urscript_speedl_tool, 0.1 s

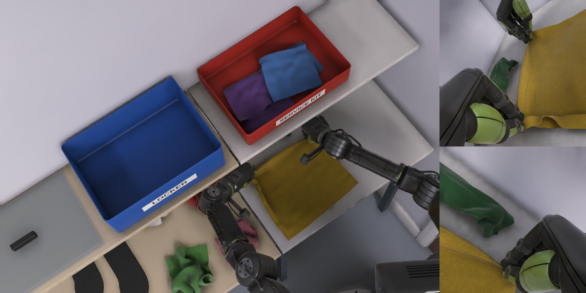R 106 1893 781, -7 99 12, -48 -14 86, 0, tips 14 41 124, 20 50 125, 4 50 125, -12 47 121, -27 49 109. L -84 1896 647, 20 95 25, -56 32 -76, 0, tips 14 -39 126, 20 -50 125, 4 -51 126, -13 -47 122, -28 -49 110. Base. Camera 1932, -9 92 37, 100 10 0

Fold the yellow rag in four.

speedl(in_tool([-0.005, 0.005, 0.007, 0.07, 0.00, 0.01]), a=5) # right
rq_move(255) # right
set_thumb([-0.010, -0.160, 0.070]) # right
set_index([0.010, 0.130, 0.050]) # right
set_middle([-0.010, 0.100, 0.020]) # right
set_ring([0.000, 0.070, 0.000]) # right
set_little([0.000, 0.040, 0.010]) # right
speedl(in_tool([0.001, -0.002, 0.005, 0.00, 0.00, 0.00]), a=5) # left
rq_move(255) # left
set_thumb([-0.020, 0.180, 0.080]) # left
set_index([0.010, -0.130, 0.050]) # left
set_middle([-0.010, -0.100, 0.030]) # left
set_ring([-0.010, -0.080, 0.010]) # left
set_little([-0.010, -0.080, 0.010]) # left
set_base([0.000, 0.000, 0.00])
